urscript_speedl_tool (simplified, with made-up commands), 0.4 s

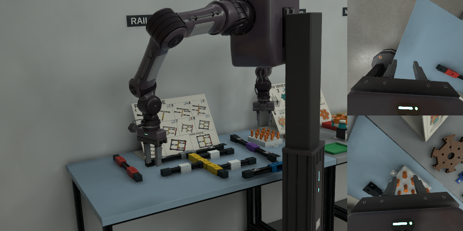R 463 514 2050, 1 100 0, 94 -1 -33, 44. L -99 450 1327, 0 100 0, -70 0 72, 44. Base. Camera 602, -1 21 98, 100 6 0

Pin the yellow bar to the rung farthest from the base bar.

right: speedl(in_tool([0.001, 0.001, 0.023, 0.02, 0.00, 0.00]), a=5)
right: rq_move(159)
left: speedl(in_tool([0.000, 0.000, 0.000, 0.00, 0.00, 0.00]), a=5)
left: rq_move(152)
set_base([0.000, 0.000, 0.000])
